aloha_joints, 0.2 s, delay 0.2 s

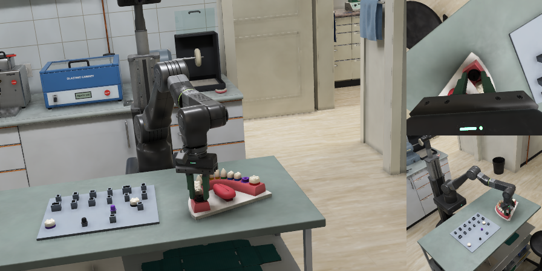R joints -16 59 32 0 89 41, 754 128 939, -1 0 -100, -42 -91 1, 31. Torso joints 377. Base. Camera 2191 44 1567, -95 7 -30, 10 99 -8
[-0.276, 1.030, 0.561, -0.002, 1.554, 0.710, 0.28, 0.377, 0.000, 0.000, 0.000]

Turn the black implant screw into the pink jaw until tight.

[-0.278, 1.024, 0.574, -0.005, 1.539, -0.020, 0.33, 0.377, 0.000, 0.000, 0.000]
